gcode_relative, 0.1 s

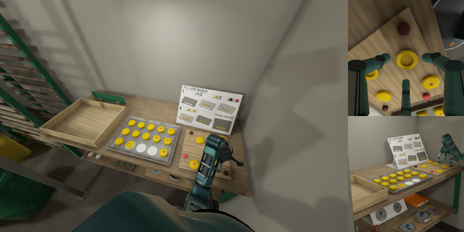R 455 106 863, 0 1 -100, -89 45 0, 73, tips 0 -44 152, 39 23 152, -39 22 152. Base. Head 47 45. Camera 85 60 1518, 48 52 -71, 74 -68 0

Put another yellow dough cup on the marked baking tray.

G91 G1 X0.0 Y0.0 Z0.0 A0.0 B0.0 C0.0 S72.6
